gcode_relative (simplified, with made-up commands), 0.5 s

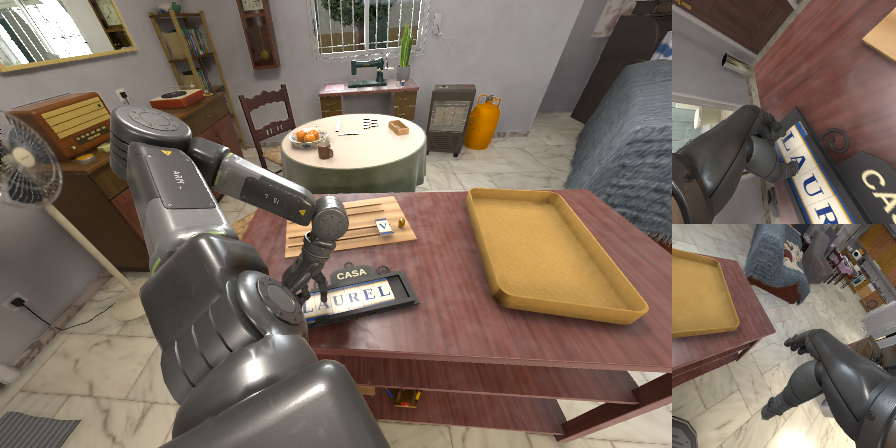R 462 -100 1187, 0 0 -100, 100 0 0, 96, tips 15 -12 123, 21 106 124, 4 106 125, -13 107 122, -28 104 102. L 145 411 837, 9 -28 -96, 94 -30 17, 29, tips 15 -17 125, 15 -77 126, 7 -45 69, -10 -42 60, -22 -40 55. Base. Head 62 38. Camera 76 78 1338, 32 70 -64, 88 -47 -8

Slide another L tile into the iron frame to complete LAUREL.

T1 G91 G1 X0.2 Y-0.5 Z-0.1
T2 G91 G1 X24.3 Y-8.5 Z-1.2 A0.0 B0.0 C0.0 S28.3
T2 M100 (index) 0.8 1.1 0.0
T2 M100 (middle) 0.0 0.8 3.1
T2 M100 (ring) 0.2 2.2 5.4
T2 M100 (little) 0.5 0.7 3.0
